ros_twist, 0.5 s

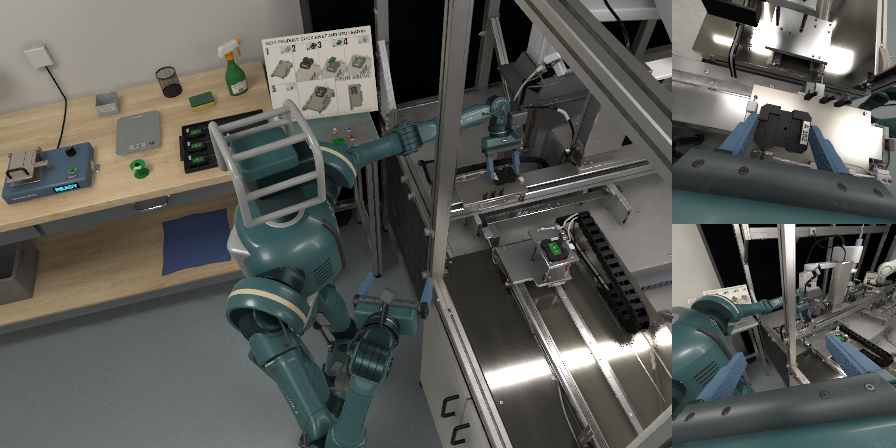R 328 -141 432, 3 96 -28, 99 1 15, 110. L 518 547 69, 25 -48 -84, -88 -47 0, 70. Base. Camera 450 -717 1368, -24 58 -78, 96 27 -9

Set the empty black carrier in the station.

right_twist: {linear: {x: 0.000, y: 0.000, z: 0.000}, angular: {x: 0.00, y: 0.00, z: 0.00}}
right_gripper: {position: 0.110}
left_twist: {linear: {x: 0.002, y: 0.002, z: -0.025}, angular: {x: 0.00, y: 0.00, z: 0.00}}
left_gripper: {position: 0.060}
cmd_vel: {linear: {x: 0.000, y: 0.000}, angular: {z: 0.000}}
